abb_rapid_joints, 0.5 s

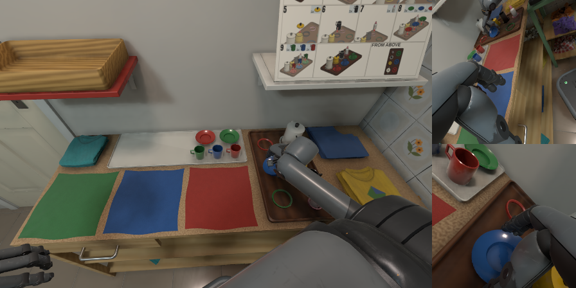R joints -28 42 2 120 16 -61 36, 399 -457 38, -8 -5 -100, 93 -36 -5, 86, tips 17 -4 123, 29 101 125, 6 97 125, -14 43 57. L joints -21 54 27 125 -82 95 117, 312 280 238, 0 0 -100, -17 99 0, 96, tips 17 13 122, 29 -106 123, 6 -107 125, -18 -107 121. Torso joints 666. Base. Head -28 48. Camera 119 -37 659, 59 -31 -74, -47 -88 0
T_ROB_R: MoveAbsJ [-28.2,41.7,2.0,120.3,16.2,-61.0,36.2], vmax, fine, tool0;
T_ROB_R: g_MoveTo 86.0;
T_ROB_R: Set_thumb [16.7,-3.6,123.2];
T_ROB_R: Set_index [28.5,100.9,125.1];
T_ROB_R: Set_middle [5.6,96.9,125.3];
T_ROB_R: Set_ring [-13.5,42.6,56.7];
T_ROB_L: MoveAbsJ [-21.4,53.9,26.7,125.4,-81.8,94.6,116.9], vmax, fine, tool0;
T_ROB_L: g_MoveTo 96.0;
T_ROB_L: Set_thumb [16.9,12.6,122.0];
T_ROB_L: Set_index [29.1,-106.0,123.5];
T_ROB_L: Set_middle [5.6,-106.9,124.6];
T_ROB_L: Set_ring [-18.0,-107.0,121.0];
Set_torso [666.0];
Set_base [0.0,0.0,0.0];
Set_head [-28.1,48.0];

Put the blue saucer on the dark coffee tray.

T_ROB_R: MoveAbsJ [-28.7,40.9,2.5,119.0,18.2,-58.3,35.5], vmax, fine, tool0;
T_ROB_R: g_MoveTo 72.0;
T_ROB_R: Set_thumb [17.7,5.4,125.2];
T_ROB_R: Set_index [27.6,95.1,126.1];
T_ROB_R: Set_middle [5.6,95.7,125.1];
T_ROB_R: Set_ring [-13.5,42.7,56.7];
T_ROB_L: MoveAbsJ [-21.3,53.9,26.6,125.4,-81.8,94.5,117.0], vmax, fine, tool0;
T_ROB_L: Set_thumb [16.8,12.6,122.0];
Set_head [-28.0,48.0];
